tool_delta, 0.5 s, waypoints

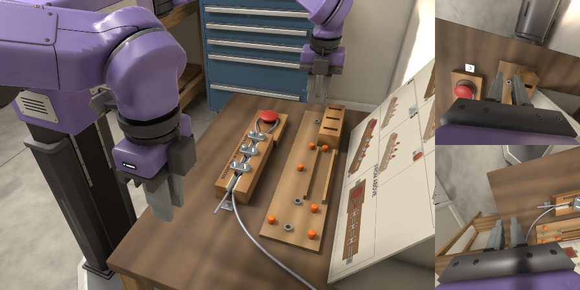R -85 329 307, 0 100 0, 43 0 90, 18. L 227 405 721, 0 100 0, 94 0 -33, 22. Base. Camera 472, -3 60 80, 100 5 0

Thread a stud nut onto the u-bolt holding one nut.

R500500500 L481507498500500403500 B500500500
